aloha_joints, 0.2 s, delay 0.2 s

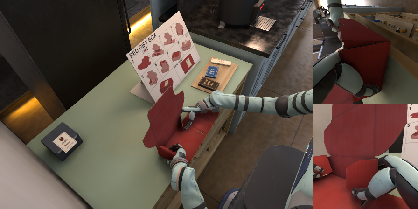R joints 26 24 -22 82 111 -42 -10, 524 -56 18, -5 86 -50, 91 24 34, 37, tips 16 16 104, 18 66 105, 4 66 105. L joints 14 18 -19 116 52 -70 -55, 479 95 28, 72 2 -69, -4 100 0, 39, tips 12 -14 105, 18 -68 106, 3 -64 106. Torso joints 221. Base. Camera 237 406 853, 42 -47 -78, -80 -60 -7
[0.252, 0.311, -0.330, 2.032, 0.911, -1.214, -0.954, 0.49, 0.012, -0.014, 0.105, 0.018, -0.068, 0.106, 0.003, -0.064, 0.106, 0.453, 0.419, -0.381, 1.428, 1.931, -0.733, -0.178, 0.46, 0.016, 0.016, 0.104, 0.018, 0.066, 0.105, 0.004, 0.066, 0.105, 0.221, 0.000, 0.000, 0.000]

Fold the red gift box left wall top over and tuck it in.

[0.272, 0.311, -0.327, 2.011, 0.915, -1.211, -0.955, 0.41, 0.013, -0.021, 0.104, 0.018, -0.064, 0.105, 0.003, -0.061, 0.105, 0.441, 0.405, -0.369, 1.421, 1.939, -0.741, -0.228, 0.27, 0.012, 0.023, 0.103, 0.018, 0.057, 0.104, 0.004, 0.059, 0.104, 0.221, 0.000, 0.000, 0.000]
